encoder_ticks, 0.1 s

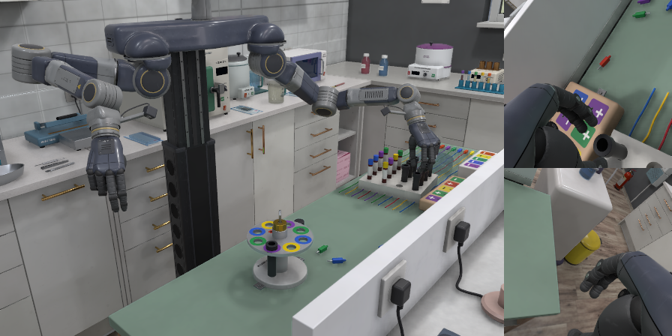R joints 106 101 -94 118 72 -52 45, 379 -439 246, 0 0 -100, 92 -39 0, 45, tips 15 17 124, 24 77 125, 7 77 126, -10 40 66, -21 39 60. L joints 78 57 -62 66 75 -71 -46, 495 507 120, 0 0 -100, -94 34 0, 37, tips 15 -21 124, 24 -73 126, 7 -73 125, -10 -40 66, -21 -39 59. Torso joints 702. Base. Camera 1278 -729 677, -75 54 -38, 59 80 -2
3252,3199,979,3396,2872,1453,2564,45,15,17,124,24,77,125,7,77,126,-10,40,66,-21,39,60,2934,2700,1345,2796,2898,1237,1522,37,15,-21,124,24,-73,126,7,-73,125,-10,-40,66,-21,-39,59,702,0,0,2048

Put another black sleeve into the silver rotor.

3252,3199,979,3396,2872,1453,2564,46,15,17,124,24,77,125,7,77,126,-10,40,66,-21,39,60,2935,2695,1344,2794,2895,1241,1519,37,15,-21,124,24,-73,126,7,-73,125,-10,-40,65,-21,-39,59,702,0,0,2048
